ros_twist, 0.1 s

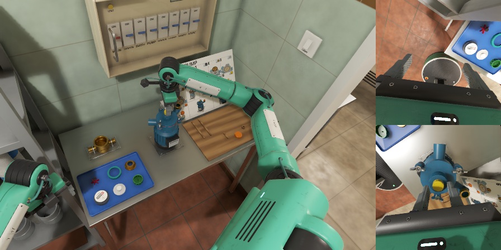R 609 -379 241, 0 0 -100, 80 -60 0, 38. L 608 156 205, 0 0 -100, 0 -100 0, 110. Base. Camera 155 158 996, 34 -54 -77, -78 -62 9

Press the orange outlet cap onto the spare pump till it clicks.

right_twist: {linear: {x: -0.107, y: -0.107, z: 0.014}, angular: {x: 0.00, y: 0.00, z: 0.00}}
right_gripper: {position: 0.054}
left_twist: {linear: {x: 0.000, y: 0.000, z: 0.000}, angular: {x: 0.00, y: 0.00, z: 0.00}}
left_gripper: {position: 0.110}
cmd_vel: {linear: {x: 0.000, y: 0.000}, angular: {z: 0.00}}
